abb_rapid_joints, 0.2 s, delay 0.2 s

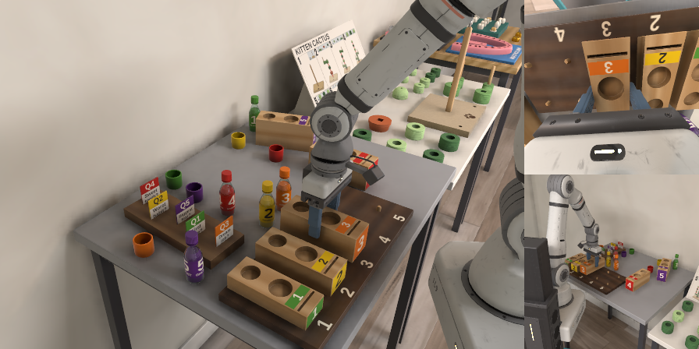R joints 17 9 136 0 36 14, 390 -101 856, 0 0 -100, 52 85 0, 58. Torso joints 399. Base. Camera 471 610 1417, 5 -84 -54, -100 -6 1
MoveAbsJ [17.0,8.8,135.6,-0.1,35.6,14.4], vmax, fine, tool0;
g_MoveTo 58.0;
Set_torso [399.0];
Set_base [0.0,0.0,0.0];

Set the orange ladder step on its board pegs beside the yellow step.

MoveAbsJ [17.1,9.9,136.4,-0.1,33.5,14.1], vmax, fine, tool0;
g_MoveTo 50.0;
